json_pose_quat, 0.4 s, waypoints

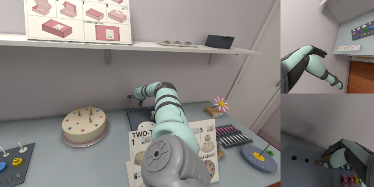R 355 -801 83, 1 0 -100, 20 -98 0, 5, tips 13 28 104, 20 45 105, 5 46 106. L 408 364 508, 0 0 -100, -100 0 0, 81, tips 13 10 103, 18 -89 104, 3 -90 105. Base. Head -66 27. Camera 76 -85 617, 32 -81 -48, -91 -41 8
{"right": {"position": [0.355, -0.801, 0.083], "rotation": [0.001, -0.995, -0.099, -0.003], "gripper": 0.005, "thumb": [0.013, 0.028, 0.104], "index": [0.020, 0.045, 0.105], "middle": [0.005, 0.046, 0.106]}, "left": {"position": [0.408, 0.364, 0.508], "rotation": [0.002, -0.707, 0.707, 0.000], "gripper": 0.081, "thumb": [0.013, 0.010, 0.103], "index": [0.018, -0.089, 0.104], "middle": [0.003, -0.090, 0.105]}, "base": [0.000, 0.000, 0.000], "head": [-1.149, 0.468]}

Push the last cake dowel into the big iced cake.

{"right": {"position": [0.355, -0.801, 0.091], "gripper": 0.000, "thumb": [0.013, 0.035, 0.103], "index": [0.019, 0.044, 0.105], "middle": [0.005, 0.042, 0.104]}, "head": [-1.148, 0.468]}
